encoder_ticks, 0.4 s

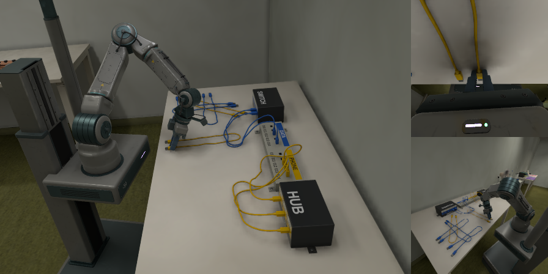R joints -85 50 -72 130 45 71 139, 304 145 16, -39 -14 -91, 35 -94 0, 13. Torso joints 407. Base. Camera 749 -988 816, -22 81 -54, 97 21 -8
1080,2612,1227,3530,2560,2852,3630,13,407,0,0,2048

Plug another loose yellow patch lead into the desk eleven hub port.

1047,2571,1170,3514,2492,2883,3633,0,407,0,0,2048
